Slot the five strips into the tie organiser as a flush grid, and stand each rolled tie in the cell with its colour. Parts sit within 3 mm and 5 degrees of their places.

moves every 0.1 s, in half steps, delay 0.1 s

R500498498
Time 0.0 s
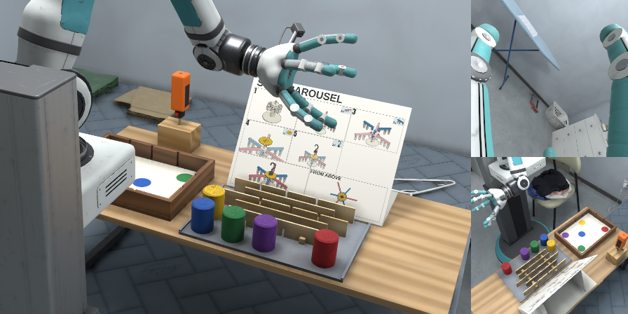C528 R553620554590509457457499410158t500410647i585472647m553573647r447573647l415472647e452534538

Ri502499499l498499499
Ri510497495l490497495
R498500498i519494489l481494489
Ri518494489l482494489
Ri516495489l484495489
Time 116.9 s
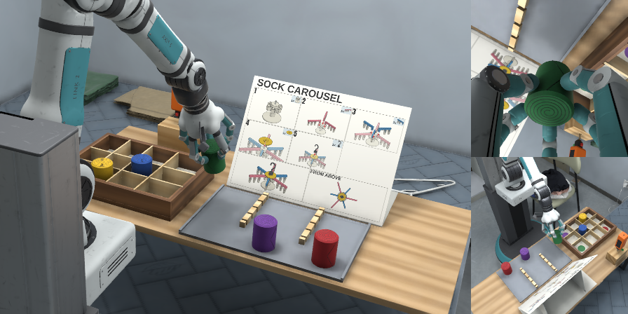C528 R496690628524588540431486571049t500468647i532490646m519527647r481527646l469490646e440571533

R458506592491482505500
R458510592485482506500
R460516590481482510500
R466522578476484511500
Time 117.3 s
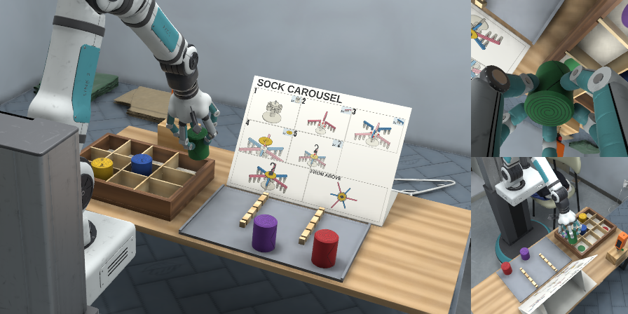C528 R486693649516592535422490562049t500468647i532490646m519527647r481527646l469490646e443576547

R474526561477486509500
R483528540479490507500
R489532523483496508500i488505495r506490496l512505495
R495524509491498505500
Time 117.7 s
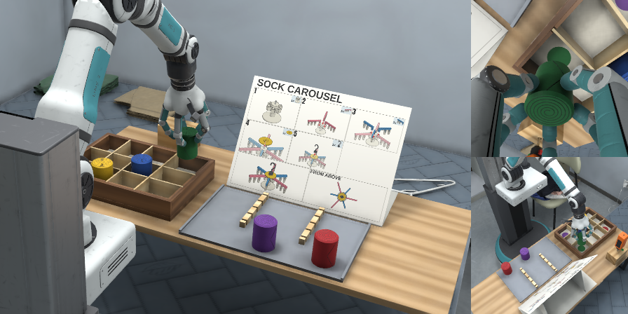C528 R480699661507598519417495556049t500468647i532490646m519527647r481527646l469490646e447585564

R500510502
hold
hold
R500498496500500500500
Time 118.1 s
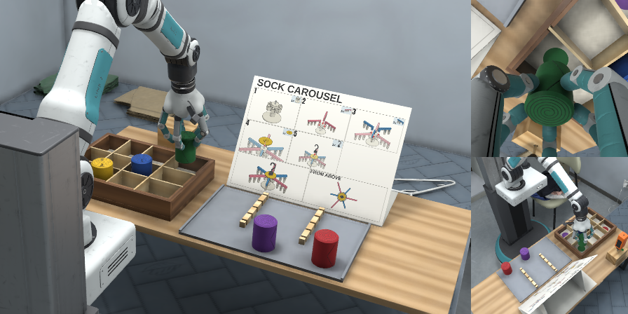C528 R480702662506598517417495556049t500468647i532490646m519527647r481527646l469490646e448588568

hold
R502504498
R502518498
R502530498500500502500
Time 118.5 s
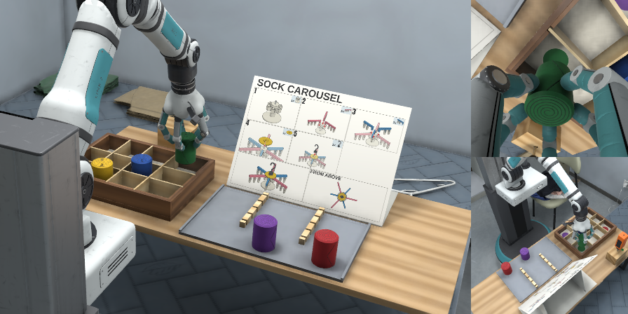C528 R480703662506598517417495556049t500468647i532490646m519527647r481527646l469490646e448588569

R502536498
R502536498500500500500
R500534498
R500528498
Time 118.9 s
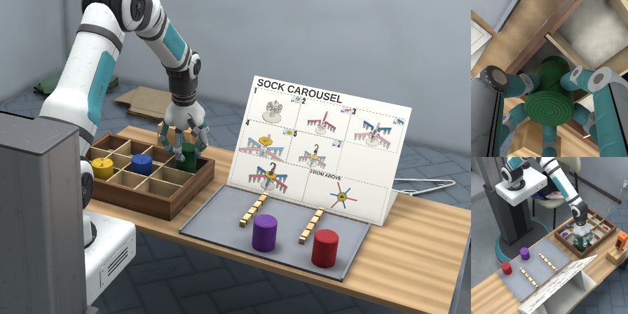C528 R480711662505599516417495556049t500468647i532490646m519527647r481527646l469490646e449591572

R500520496
R500510496
R500504498
hold
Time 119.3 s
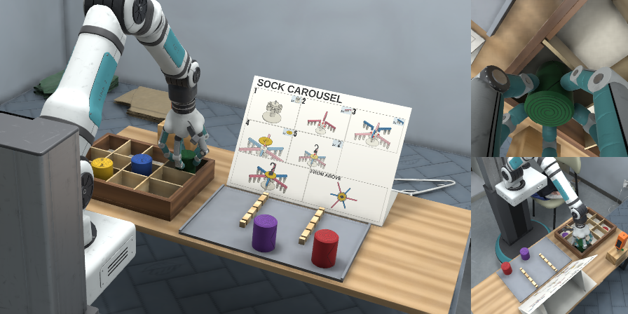C528 R480716662505599516417495556049t500468646i532490646m519527647r481527646l469490646e450593574

hold
Rt500505499i494502498m496494498r503495499l506502498
Rt500500501i499500500m500499500r500499500l501500500
Rt500499500i501500500m500501500r500501500l499500500
Rm500501500r500501500
Rt500499499i501500500m500501500r499501500l499500500
Rm501501500l499500500
Rt500495500i505498500m503504500r497504500l495498500
Rt500491500i509497500m505507500r495506500l492497500
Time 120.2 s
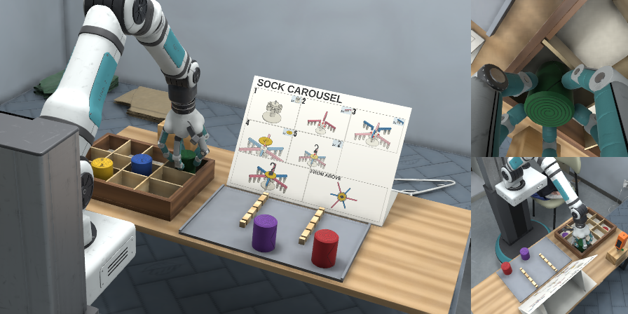C528 R480716662505599516417495556054t500465646i534489647m520529647r479529647l467489647e450593574

Rt500493500i507497500m504505500r496505500l493498500
Ri504499500m503503499
Ri502499500
hold
R500486498
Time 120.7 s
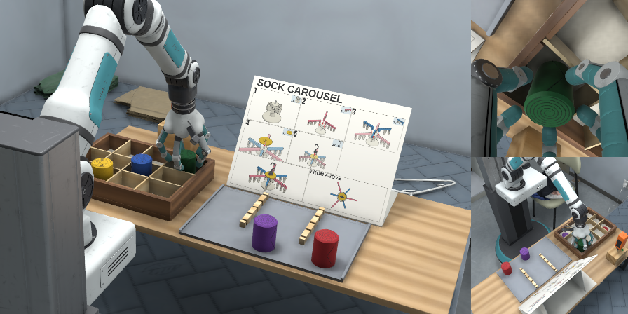C528 R480716662505599516417495556068t500458647i539487646m525534647r475534647l460487647e450593574

R500468498i502499500
R505454491506502497500i501500500
R513452475515504494500
R526458455521508491500i499500500
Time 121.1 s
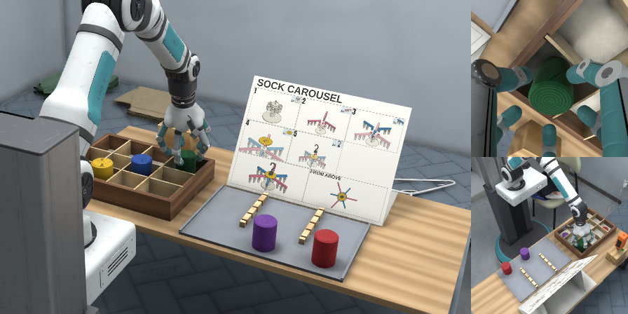C528 R480710662506598518418495556069t500458647i541487646m525534646r475534647l459487647e449590571

R538468436528514489500
R548476419528518489500
R556480410521520491500
R558484409517520492500
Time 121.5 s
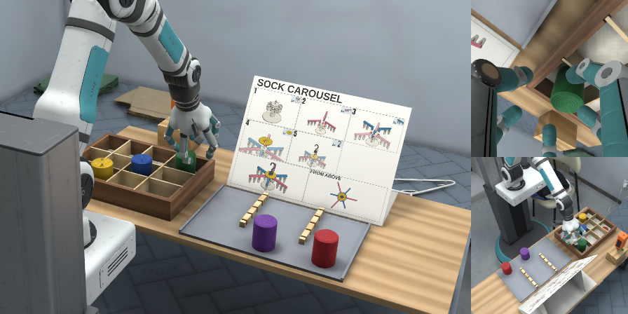C528 R488703649516592535423490563069t500458647i540487646m525534646r475534647l459487647e447580555

R558490410511520495500
R558492410506522497500
R558492409502522498500
R558492409498520502500
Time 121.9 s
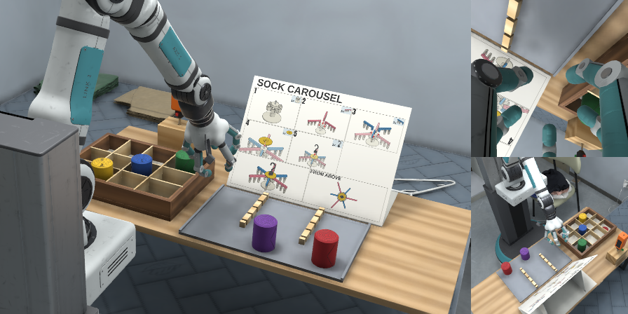C528 R502700630526588541433486573069t500458647i540487646m525534646r475534647l459487647e446574542

R560494409494522503500
R560498409492522503500
R558498410489522505500
R557500412489520507500
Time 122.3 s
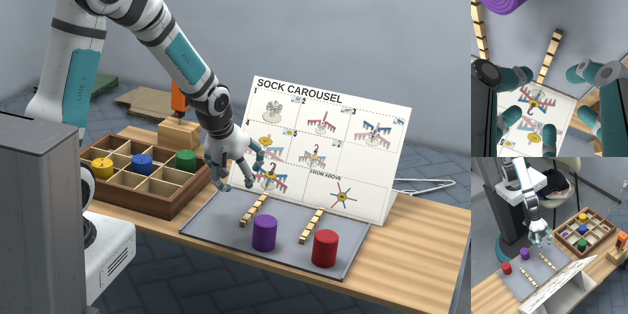C528 R515699610530589534446487583069t500458647i540487646m525534646r475534647l459487647e446572535

R555502418489520507500
R547506429491518507500
R537508444493514507500
R523508465495508505500
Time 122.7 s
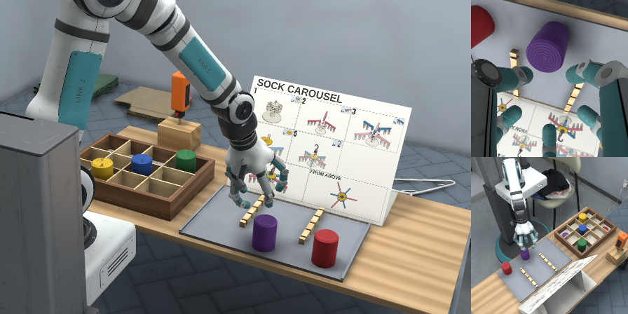C528 R527700592529593523459490591069t500458647i540487646m525534646r475534647l459487647e449573532

R508504485
hold
hold
R500498500
